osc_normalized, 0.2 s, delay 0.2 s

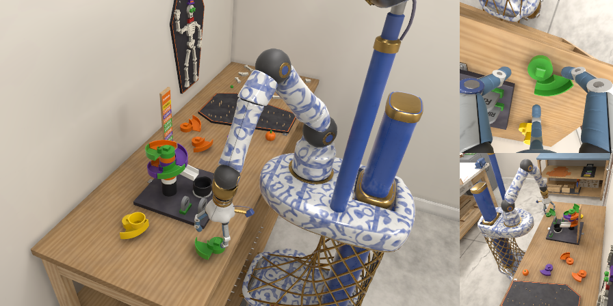R 284 329 75, 12 -3 -99, 23 97 -1, 92, tips 0 -54 147, 47 27 146, -47 27 146. Base. Camera -28 1091 999, 28 -75 -59, -93 -38 5

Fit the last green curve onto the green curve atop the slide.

[-0.010, 0.021, -0.064, 0.009, 0.002, 0.014, -0.11, 0.000, 0.016, 0.000, -0.007, -0.002, 0.000, 0.016, -0.002, 0.000, 0.000, 0.000, 0.000]
